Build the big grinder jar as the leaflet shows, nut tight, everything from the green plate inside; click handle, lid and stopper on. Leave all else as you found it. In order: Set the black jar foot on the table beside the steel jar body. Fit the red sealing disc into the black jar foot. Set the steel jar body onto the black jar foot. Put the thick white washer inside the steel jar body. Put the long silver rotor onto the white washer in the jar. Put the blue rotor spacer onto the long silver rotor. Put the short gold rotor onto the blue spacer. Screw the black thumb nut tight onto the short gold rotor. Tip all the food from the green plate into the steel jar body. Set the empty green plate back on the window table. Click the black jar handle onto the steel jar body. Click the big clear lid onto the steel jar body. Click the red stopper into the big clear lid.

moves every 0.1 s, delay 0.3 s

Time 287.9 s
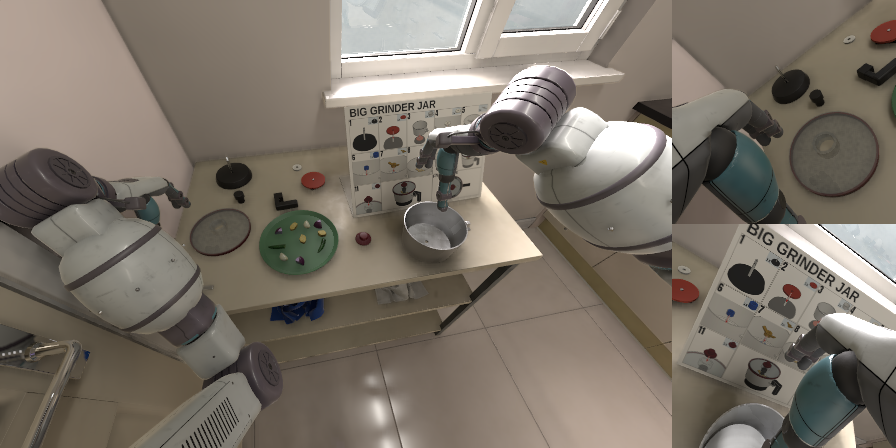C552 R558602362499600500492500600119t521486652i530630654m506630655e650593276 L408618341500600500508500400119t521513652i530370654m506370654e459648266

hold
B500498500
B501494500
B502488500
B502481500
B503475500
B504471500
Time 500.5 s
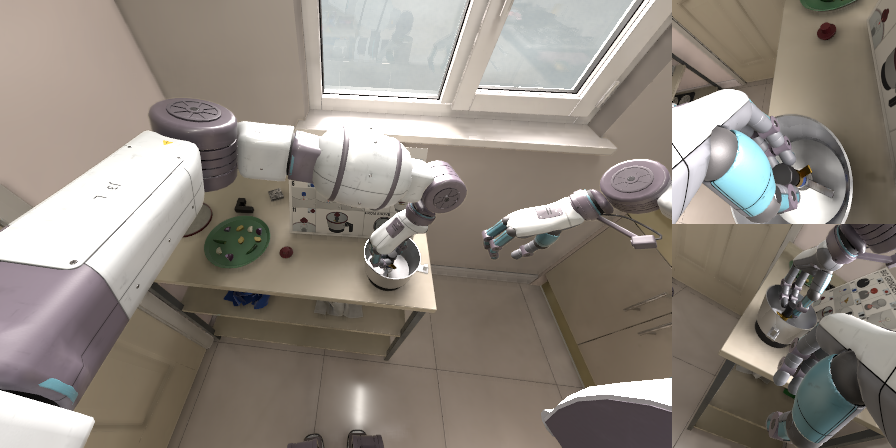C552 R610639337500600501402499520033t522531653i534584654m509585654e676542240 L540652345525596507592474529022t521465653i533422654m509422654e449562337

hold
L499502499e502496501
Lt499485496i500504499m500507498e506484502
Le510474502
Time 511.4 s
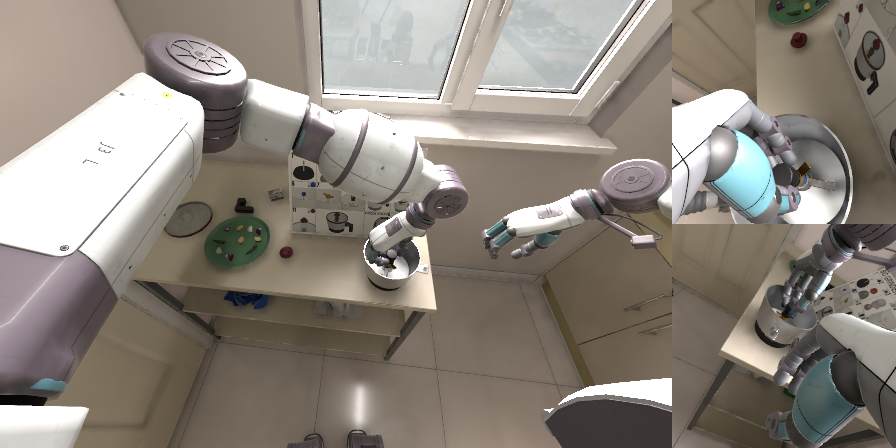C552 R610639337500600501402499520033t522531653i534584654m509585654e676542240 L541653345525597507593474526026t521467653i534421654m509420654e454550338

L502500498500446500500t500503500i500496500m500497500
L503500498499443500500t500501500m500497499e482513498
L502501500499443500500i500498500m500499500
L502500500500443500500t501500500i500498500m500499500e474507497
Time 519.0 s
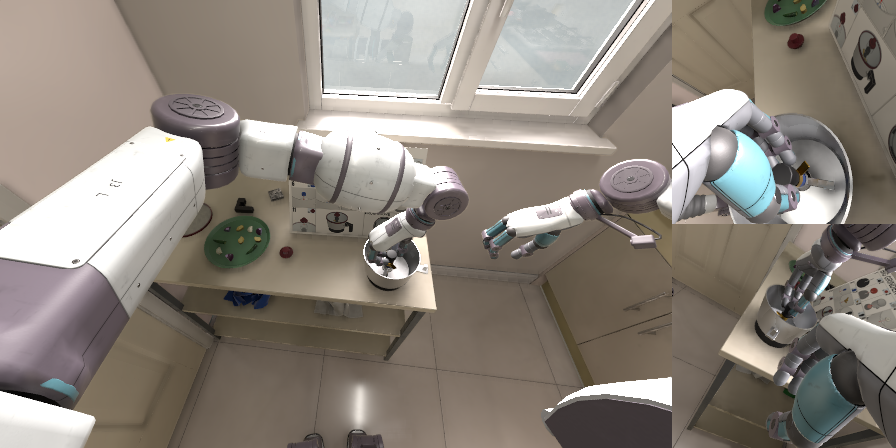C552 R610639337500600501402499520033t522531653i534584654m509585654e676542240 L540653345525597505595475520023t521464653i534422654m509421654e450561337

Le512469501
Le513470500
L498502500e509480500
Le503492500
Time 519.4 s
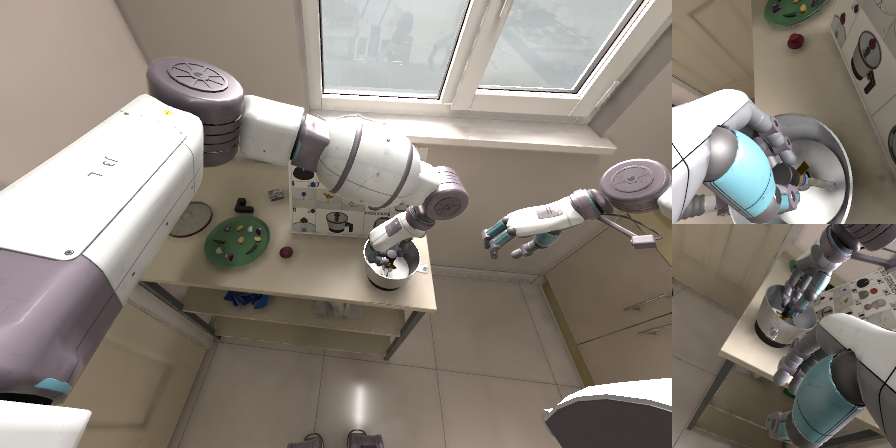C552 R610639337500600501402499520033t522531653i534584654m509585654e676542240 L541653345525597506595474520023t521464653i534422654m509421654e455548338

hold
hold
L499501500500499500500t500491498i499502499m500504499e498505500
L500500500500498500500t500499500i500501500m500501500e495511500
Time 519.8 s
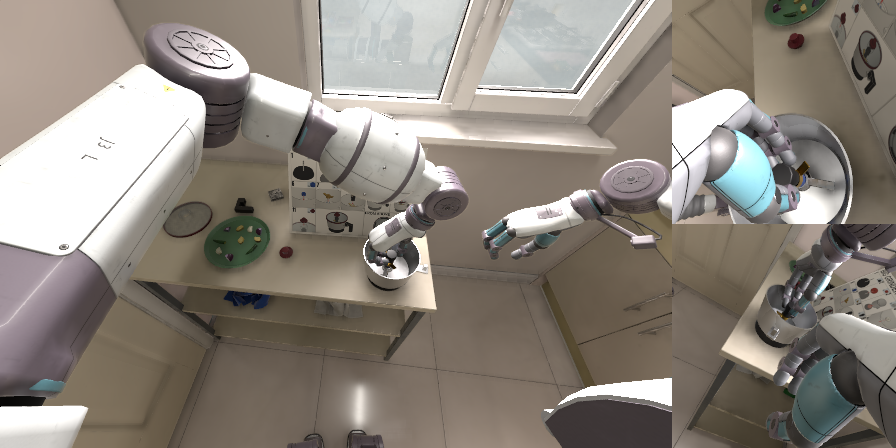C552 R610639337500600501402499520033t522531653i534584654m509585654e676542240 L540653345525597505595474520023t521465653i534422654m509421654e457543338

L501499500500494500500t500501500i500499500m500499500e492518500
L501499499500487500500e489527500
L501500499500472500500t500501500i500499500m500499500e488532499
L501500499501459500500i500499500
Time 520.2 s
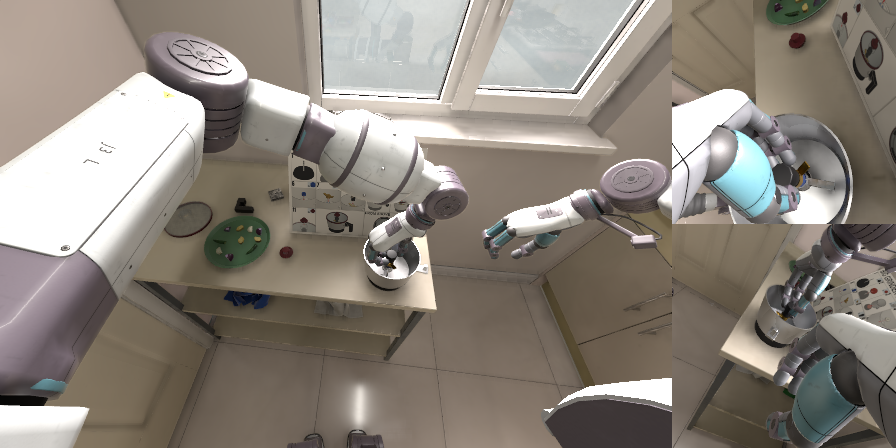C552 R610639337500600501402499520033t522531653i534584654m509585654e676542240 L541653345525597506594475524025t521466653i534421654m509420654e455547338

L502499498501451500500t500503500i500496500m500497500
L502500498500446500500i500496500m500497499e486515498
L502501498499443500500t500502500
L502500500500443500500m500498500e477510497
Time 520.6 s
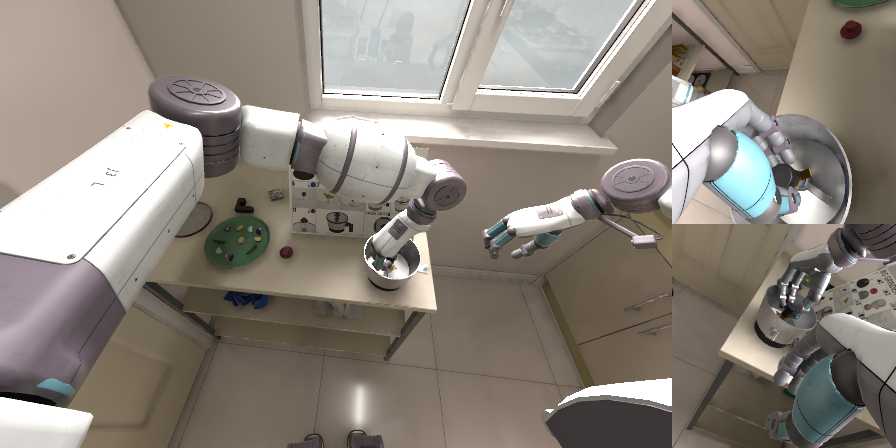C552 R610638337500600501402499520033t522531653i534584654m509585654e676541240 L541652344518597519567474569029t521467653i534419654m509417655e450558338

L502501500500443499500i500499500e474507497
L502500501500443499500i500498501
L502501500499445499500m500499500e471502497
L501500500500448499500
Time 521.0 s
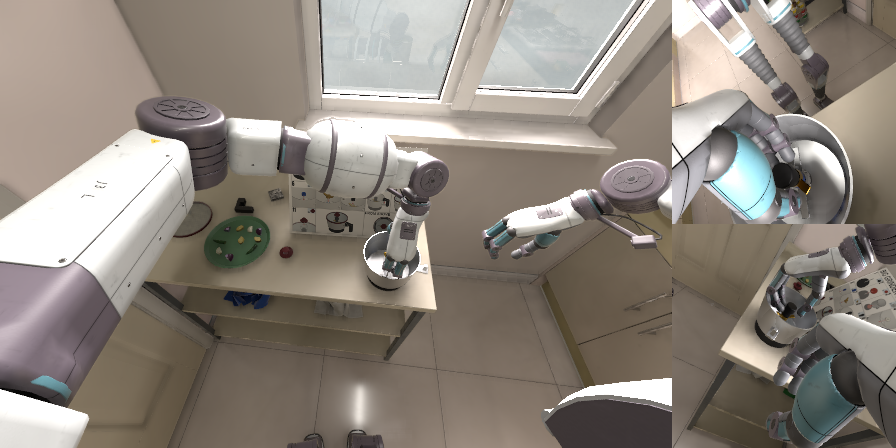C552 R610639337500600501402499520033t522531653i534584654m509585654e676542240 L541653345496596527491473596033t521469653i534416654m509415654e442563337

L501499501501451499500t500501500e474492497
L501501501500455499500
L501500502500457499500e482489498
L500500502501459499500
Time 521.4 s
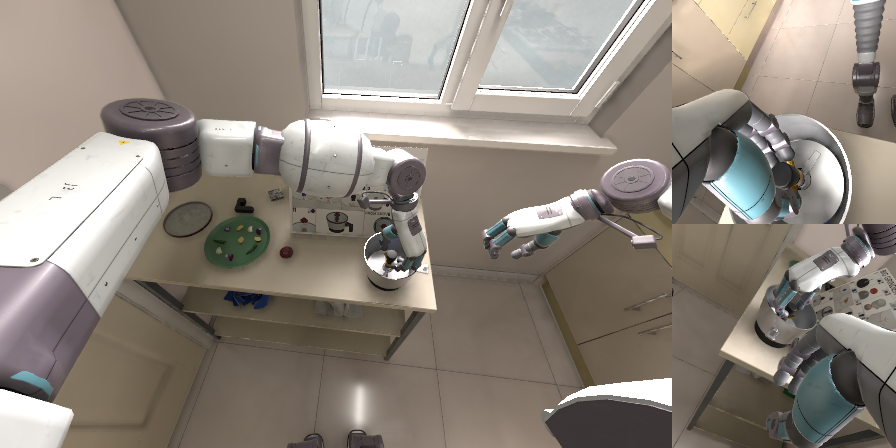C552 R610639337500600501402499520033t522531653i534584654m509585654e676542240 L541653344478596516425473560035t521469653i534414655m509414654e431562335

L500499501501460499500e485498497
L500500501501461499500e482520493
L500500501501461499500
L499500502501460500500
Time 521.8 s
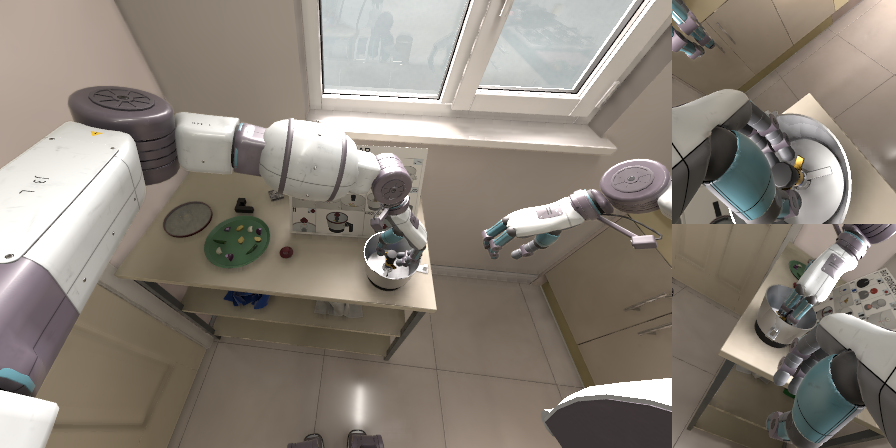C552 R610639337500600501402499520033t522531653i534584654m509585654e676542240 L541653344473596500404473504036t521470653i534414655m509414654e424559334

L499499502501459500500
L500501500501458500500
L500501501501456501500
L499500502501453501500e510517499
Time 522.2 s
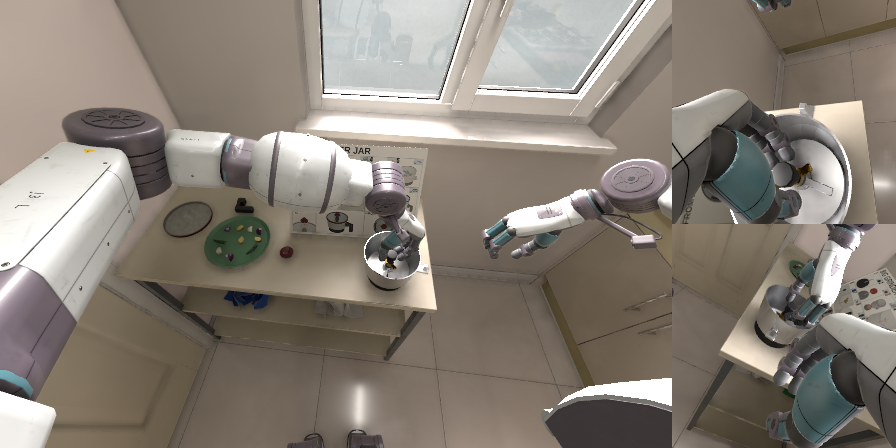C552 R610639337500600501402499520033t522531653i534584654m509585654e676542240 L541653345478596485419473448036t521470653i534414655m509414654e420566332

L498500501501449501500
L498500500501446501500e520520499
L498501500501445501500
L499500500501444502500e528524498
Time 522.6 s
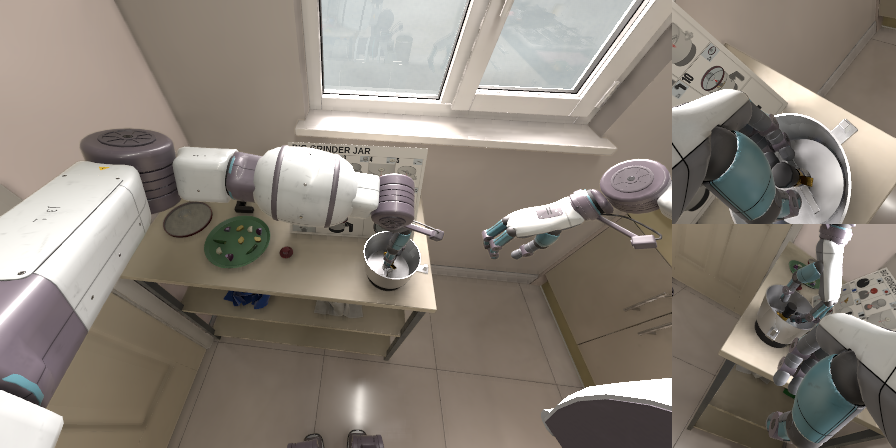C552 R610639337500600501402499520033t522531653i534584654m509585654e676542240 L541653345493596474473473407036t521470653i534414655m509414654e423574331

L499501498500443502500
L499500498500446502500e529519498
L499501498500454502500e526493506
L499500499500466502500e520484508
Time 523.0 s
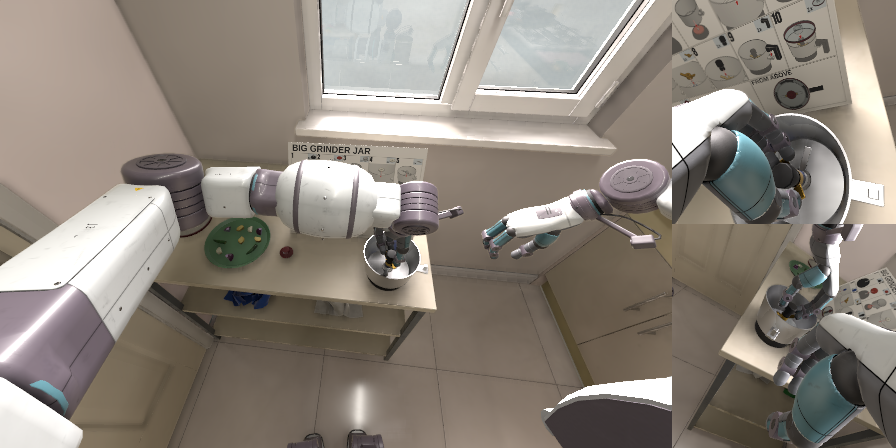C552 R610639337500600501402500520033t522531653i534584654m509585654e676542240 L541653345515596478552473419036t521470653i534414655m509414654e433586330

L499500499500483502500
hold
hold
hold
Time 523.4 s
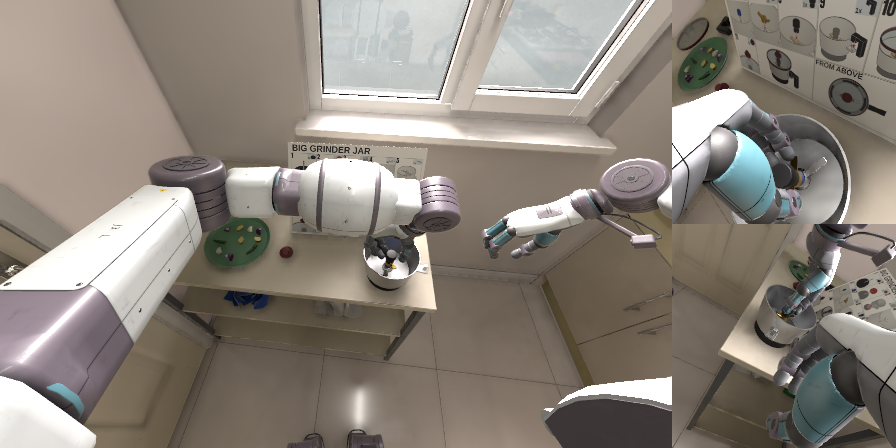C552 R610639337500600501402499520033t522531653i534584654m509585654e676542240 L541653345523597488585474455036t521470653i534414655m509414654e440584331

L499500501t501497500i500504499m500502500
L499500501500501500500t501495500i500506499m500504500
L499500501500502500500i500506500
L499500500500504500500t500496500m500504500
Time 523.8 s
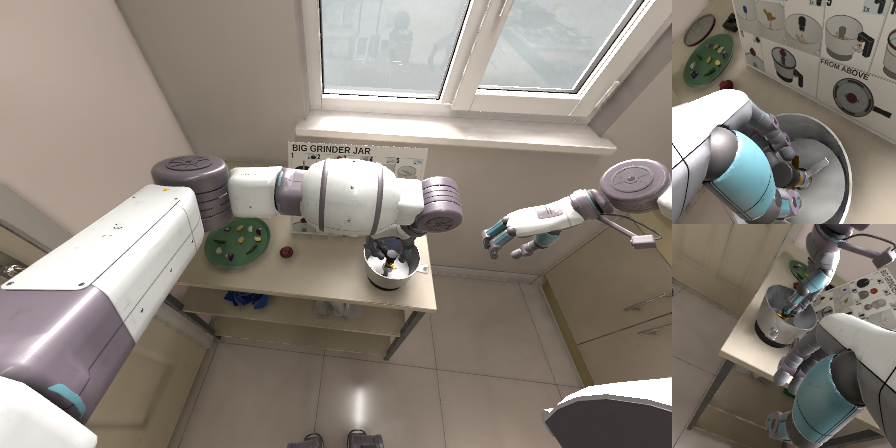C552 R610639337500600501402499520033t522531653i534584654m509585654e676542240 L541653345523597488585474455035t521470653i534415655m509415654e441584331

L500500501500512500500t500501500i500502500m500504500
L501501501500522500500t500497499m499500500e492485504
L501501501500537500500t500491498i499503499m500502499
L502502501500549499500t500488498i499504499m500502499e480473505
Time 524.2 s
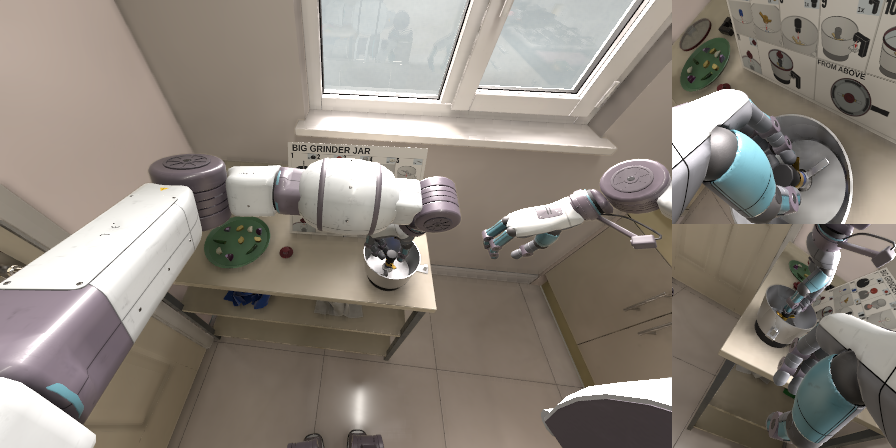C552 R610639337500600501402499520033t522531653i534584654m509585654e676542240 L540653345521597486581474447026t522467653i534420655m509420654e439583332

L502502501500555499500t500488497i499505498m500504498
L502501501500556499500t500488497i499506498e476475502
L502501501499555499500t501487496m500505498
L502501500499554499500e479480499
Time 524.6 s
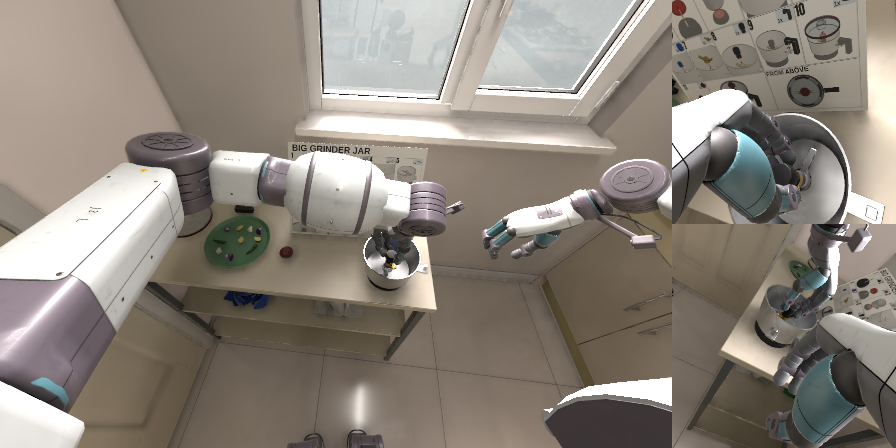C552 R610639337499600501402499520033t522531653i534584654m509585654e676542240 L541653345507597475531474408023t522464653i534421654m509420653e433572334

L501501499500552499500t501486497i499507499m500506499
L501501499500549498500e486483499
L501501499499545498500
L501502498499542499500e497484501
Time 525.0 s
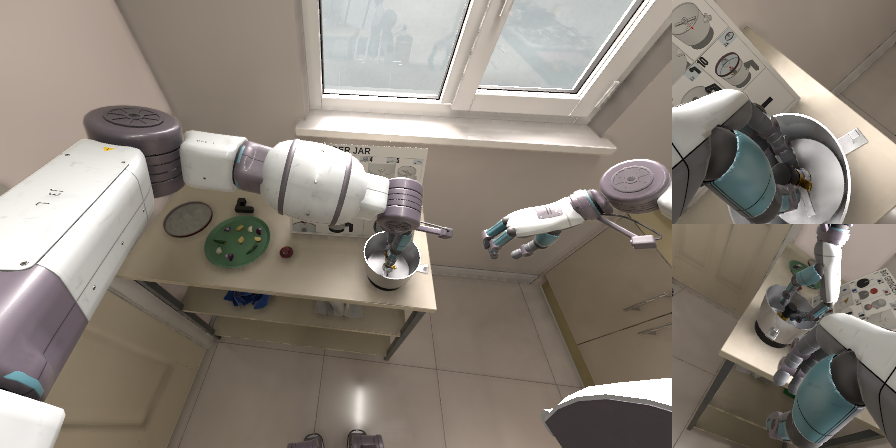C552 R610639337500600501402499520033t522531653i534584654m509585654e676542240 L541653345486596478455474415023t522464652i534421654m509420653e425563334

L500502498499541499500e504480503
L500502498499539499500
L500502498499538500500
L499502498499538500500
